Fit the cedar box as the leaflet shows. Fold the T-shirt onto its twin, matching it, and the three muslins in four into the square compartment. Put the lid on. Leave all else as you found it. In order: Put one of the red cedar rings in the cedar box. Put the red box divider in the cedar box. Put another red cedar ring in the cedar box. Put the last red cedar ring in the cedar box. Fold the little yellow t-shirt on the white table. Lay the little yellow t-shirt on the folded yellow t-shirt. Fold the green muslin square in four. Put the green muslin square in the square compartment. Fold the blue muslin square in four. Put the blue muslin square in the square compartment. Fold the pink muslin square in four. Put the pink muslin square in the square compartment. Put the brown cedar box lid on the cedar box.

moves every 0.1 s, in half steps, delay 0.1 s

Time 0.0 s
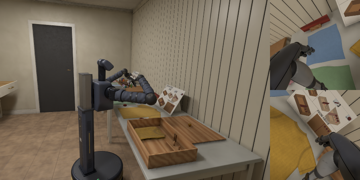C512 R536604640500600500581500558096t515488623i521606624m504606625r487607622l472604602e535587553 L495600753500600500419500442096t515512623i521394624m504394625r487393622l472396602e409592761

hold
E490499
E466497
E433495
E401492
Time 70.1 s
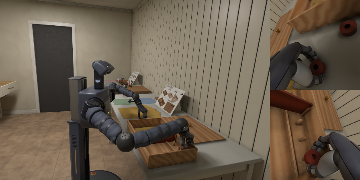C512 R582641470516598492546500589038t516520624i523573625m506573625r490543556l478542551e493607425 L523652612500600500429500570041t515481624i523426625m507424625r490460566l479461560e445588677

R502506500l500499501 Li500505499m500505499
R502506500 Lt501491499i500506499m500506499r500500497l501500497
R502506500 Li499507499r500500497l501500497
R502508500t500508499i499496500m500496499 L502500500t500492499r500500497
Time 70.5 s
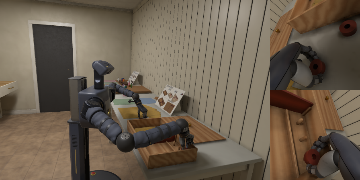C512 R582642470515599493546500589038t516520624i524573625m507573625r490542557l478541552e493607426 L523652612500600500429500570038t515479624i524428625m506426625r490460562l479461556e445588677

R502508500t500510499i499495500l501501499 Lt500491498i499505499m500504499r500500497l500500498
R502510500r500501499 Lr500500497l500500498
R502510500t501510498
R504510499 Lr500499498l500499498
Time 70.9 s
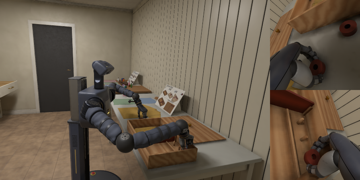C512 R582643470516599493546499589038t516520625i524573626m507573625r490543556l478542551e493608425 L523652612500600500429500570038t515480624i523428625m506427625r490460559l479461553e445588677

R504508499
hold
Lr499499499l500499499
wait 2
R502502500t500505499i500498499m499498499 Lr500499499l500499499
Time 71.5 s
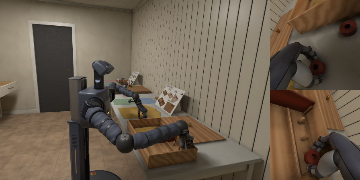C512 R582644470516598493545499589037t516520624i524573626m507573625r490543556l478542551e493608426 L523652612500600500429500570038t515480624i523428625m506427625r490459557l478459551e445588677

R502500500t500501500i500499500m500499500
Rt500499500i500502500m500502500
Rt500497500i500503500m500503500
Rt500496500i500504500m500504500
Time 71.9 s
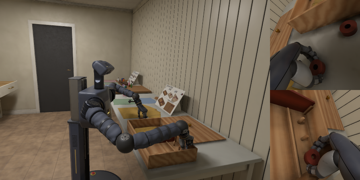C512 R582644469515599493545499589041t515518624i524575626m508574626r490543556l478542551e493608425 L523652612500600500429500570038t515480624i523428625m506427625r490458556l478458551e445588677

Rm500504500
Rt500499500m500504500
Rm499505500
hold
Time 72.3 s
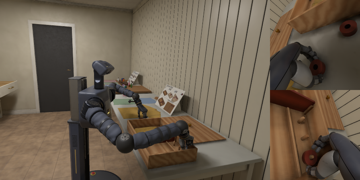C512 R582644469515599493546500589046t515516624i524578626m508575625r490543556l478542551e493608425 L523652612500600500429500570038t515480624i523428625m506427625r490458556l478458551e445588677

Rm499505500
hold
hold
hold
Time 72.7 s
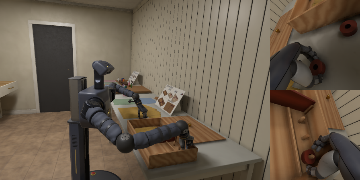C512 R582644469515599492546500589047t515516624i524578626m507579625r490543556l478542551e493608426 L523652612500600500429500570038t515480624i523428625m507427625r490458556l478458551e445588677

Rt500503500i500497500m499499500r500497508l500497506
Rt500511500i500488500m499489500r500497510l500497509
Rt500512500i500487500m499488500
Rt500510500i500493500m500488500
Rt500503500i500496500m500494500
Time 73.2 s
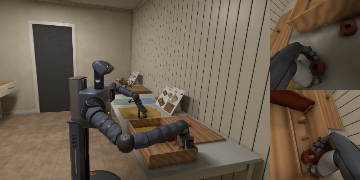C512 R582644470515599492546500589026t515526624i524566626m506568626r490540566l478539559e493608426 L523652612500600500429500570038t515480624i523428625m507427625r490458556l478458551e445588677

Rt500502500
Rt500502499i499496499m500498499l501500499
Rt499500500i500499500m500499500l501500500
Rt499501500
Ri500501500
